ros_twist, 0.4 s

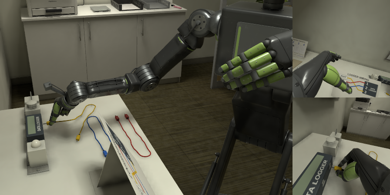R 400 -683 49, 36 -32 -88, -66 -75 0, 4, tips 16 31 124, 16 54 126, 6 45 62, -10 43 56, -22 42 51. L 528 72 492, 4 -76 -65, -98 9 -17, 96, tips 15 12 123, 21 -106 124, 4 -106 125, -13 -107 122, -28 -104 102. Base. Camera 1120 249 719, -75 -49 -45, -56 83 2

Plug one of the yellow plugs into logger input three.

right_twist: {linear: {x: 0.011, y: -0.008, z: 0.002}, angular: {x: 0.00, y: -0.01, z: 0.00}}
right_gripper: {position: 0.000}
right_thumb: {thumb_x: 0.005, thumb_y: 0.000, thumb_z: 0.000}
right_index: {index_x: 0.000, index_y: 0.000, index_z: 0.000}
right_middle: {middle_x: 0.000, middle_y: 0.000, middle_z: 0.000}
right_ring: {ring_x: 0.000, ring_y: 0.000, ring_z: 0.000}
right_little: {little_x: 0.000, little_y: 0.000, little_z: 0.000}
left_twist: {linear: {x: 0.000, y: 0.000, z: 0.000}, angular: {x: 0.00, y: 0.00, z: 0.00}}
left_gripper: {position: 0.096}
left_thumb: {thumb_x: 0.000, thumb_y: 0.000, thumb_z: 0.000}
left_index: {index_x: 0.000, index_y: 0.000, index_z: 0.000}
left_middle: {middle_x: 0.000, middle_y: 0.000, middle_z: 0.000}
left_ring: {ring_x: 0.000, ring_y: 0.000, ring_z: 0.000}
left_little: {little_x: 0.000, little_y: 0.000, little_z: 0.000}
cmd_vel: {linear: {x: 0.000, y: 0.000}, angular: {z: 0.000}}
